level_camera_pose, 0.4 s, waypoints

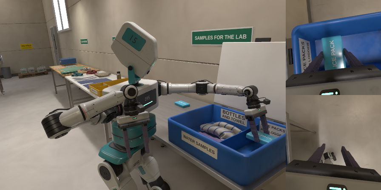R -52 475 768, 8 98 -19, -93 0 -37, 69. L 613 582 1019, 17 94 -29, -85 0 -52, 85. Base. Camera 687, -2 28 96, 100 7 0
R487619442508598481407500463069 L653645505517594471415500448085 B500500500

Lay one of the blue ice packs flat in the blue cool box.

L653657505518594471415500448077
